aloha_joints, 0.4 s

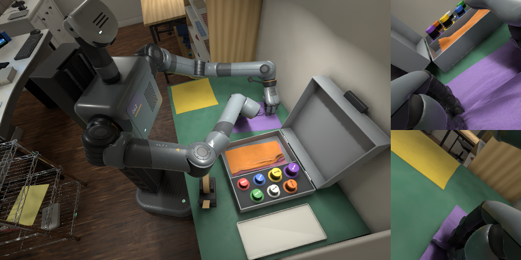R joints 73 11 -79 74 100 -48 -43, 459 225 776, -2 5 -100, -33 94 6, 0, tips 18 44 120, 25 58 124, 6 55 123, -14 42 56. L joints 29 39 -12 78 78 -79 -60, 613 277 776, 2 -5 -100, -34 94 -6, 0, tips 18 -45 120, 25 -60 124, 6 -56 123, -14 -42 56. Torso joints 592. Base. Camera 476 -449 1599, -22 55 -80, 97 19 -13
[0.508, 0.683, -0.216, 1.362, 1.357, -1.387, -1.042, 0.00, 0.018, -0.045, 0.120, 0.025, -0.060, 0.124, 0.006, -0.056, 0.123, -0.014, -0.042, 0.056, 1.267, 0.186, -1.379, 1.300, 1.745, -0.834, -0.759, 0.00, 0.018, 0.044, 0.120, 0.025, 0.058, 0.124, 0.006, 0.055, 0.123, -0.014, 0.042, 0.056, 0.592, 0.000, 0.000, 0.000]

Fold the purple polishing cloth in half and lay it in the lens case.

[0.518, 0.685, -0.223, 1.356, 1.355, -1.398, -1.044, 0.00, 0.017, -0.044, 0.120, 0.025, -0.053, 0.123, 0.006, -0.054, 0.122, -0.014, -0.041, 0.058, 1.280, 0.184, -1.391, 1.305, 1.733, -0.836, -0.727, 0.00, 0.017, 0.043, 0.121, 0.024, 0.055, 0.123, 0.006, 0.054, 0.122, -0.014, 0.042, 0.058, 0.592, 0.000, 0.000, 0.000]
